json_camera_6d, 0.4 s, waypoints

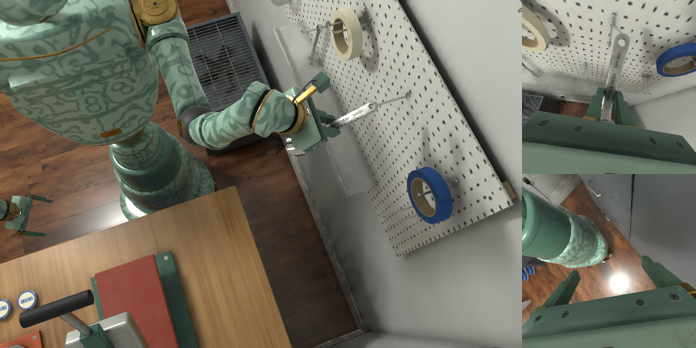R -777 156 1515, 47 24 85, -13 97 -21, 110. L 141 -97 852, 67 5 74, 29 90 -32, 21. Camera 2252, 0 -33 -95
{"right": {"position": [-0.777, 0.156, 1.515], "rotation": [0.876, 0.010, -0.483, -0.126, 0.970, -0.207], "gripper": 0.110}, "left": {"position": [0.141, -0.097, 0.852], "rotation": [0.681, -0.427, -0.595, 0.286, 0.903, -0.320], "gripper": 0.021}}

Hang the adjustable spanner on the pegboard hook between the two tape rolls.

{"right": {"position": [-0.777, 0.157, 1.515], "rotation": [0.876, 0.010, -0.483, -0.126, 0.970, -0.207], "gripper": 0.110}, "left": {"position": [0.144, -0.110, 0.852], "rotation": [0.675, -0.465, -0.573, 0.345, 0.885, -0.312], "gripper": 0.000}}
